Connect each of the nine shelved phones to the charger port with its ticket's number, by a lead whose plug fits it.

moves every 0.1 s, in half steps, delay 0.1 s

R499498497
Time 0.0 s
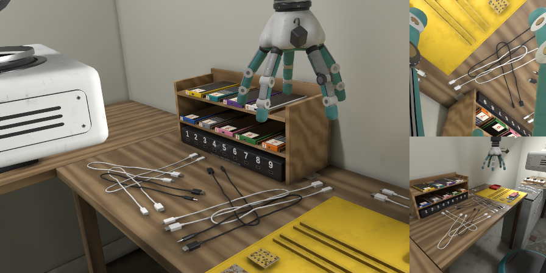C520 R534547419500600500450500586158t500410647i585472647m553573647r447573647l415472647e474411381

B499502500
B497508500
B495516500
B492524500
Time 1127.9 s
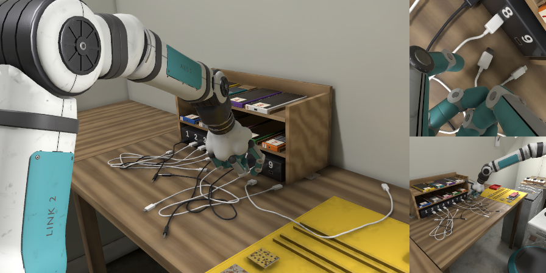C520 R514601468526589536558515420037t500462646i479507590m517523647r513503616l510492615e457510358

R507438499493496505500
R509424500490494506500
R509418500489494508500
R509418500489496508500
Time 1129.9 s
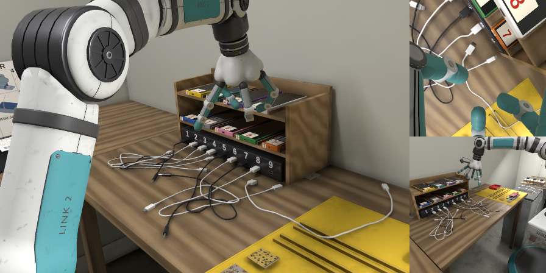C520 R519565469514596524563510423044t500470633i612463630m518524633r483524633l388464630e462514364

Ri500500499r503494503l504501502
Ri488504510l515504511
Ri488504510r503496504l518506513
Ri481506513r500500505l521507513
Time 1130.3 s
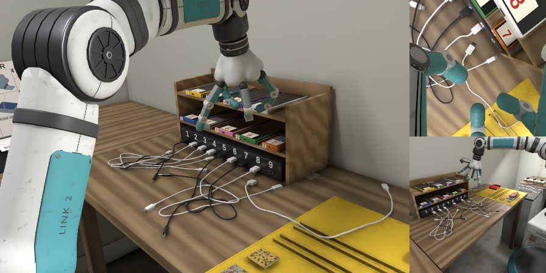C520 R519565469514596524563510423041t500470633i603466638m518524633r485520636l398467638e462514364

Ri478507512r498503505l522507511
Ri478507511r497504505l523508509
Ri477508509r497505505l523508507
Ri476508506r497505505l524508505
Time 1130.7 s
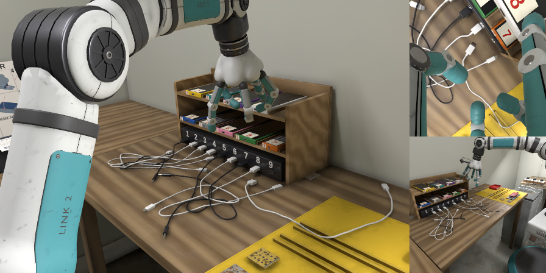C520 R519565469514596524563510423044t500470633i575476653m518524633r483524642l425476650e462514364

Ri476508505r497504504l524508503
Ri475508503l524508501
Ri475508500l519506499
Ri475508499l514504498
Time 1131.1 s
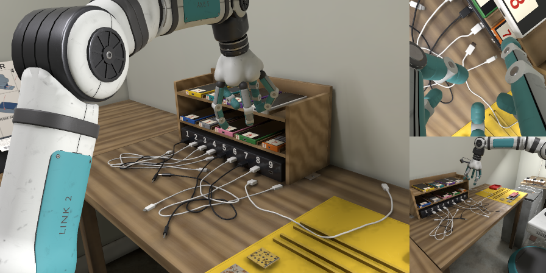C520 R519565469514596524563510423047t500470633i550484658m518524633r480528646l450484653e462514364

Ri475508496l510503497
Ri476508494l508502497
Ri476508492l507502496
Ri477507490l505502497
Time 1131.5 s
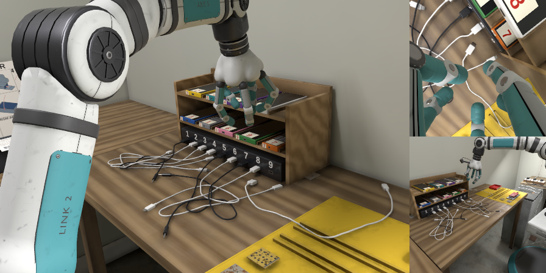C520 R519565469514596524563510423047t500470633i516495652m518524633r480528646l464488649e462514364

Ri478507488
Ri482506489
Ri487504490
Ri492503492
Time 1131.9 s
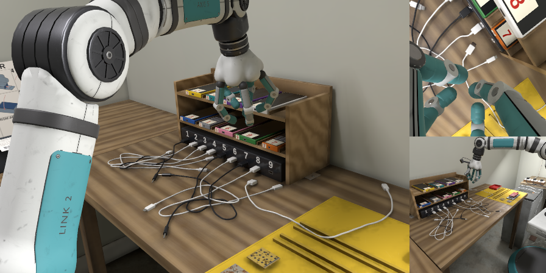C520 R519565469514596524563510423047t500470633i494502641m518524633r480528646l467489647e462514364

Ri495502493
Ri495502493
Ri496501493
Ri496501493
